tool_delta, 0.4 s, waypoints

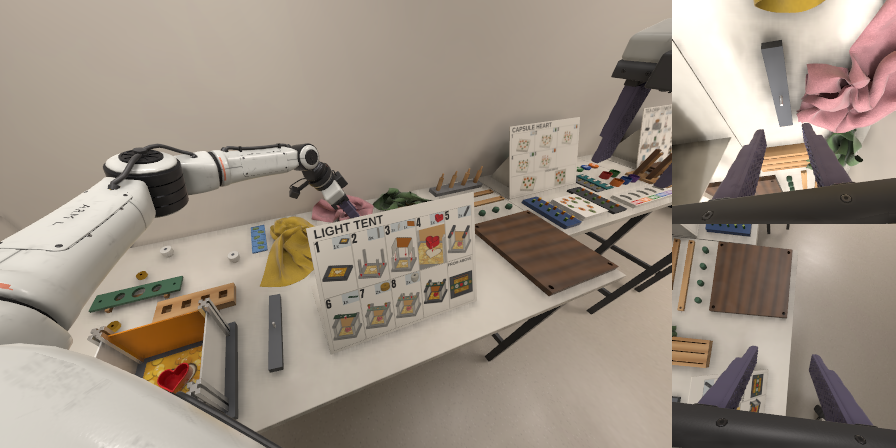R 447 153 311, 33 94 9, 27 0 -96, 69. L 61 446 557, 54 82 18, -32 1 95, 48. Base. Head 22 41. Camera 567, 0 66 75, 100 0 0

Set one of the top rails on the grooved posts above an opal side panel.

R500500500 L560500583499500501500 B500500500
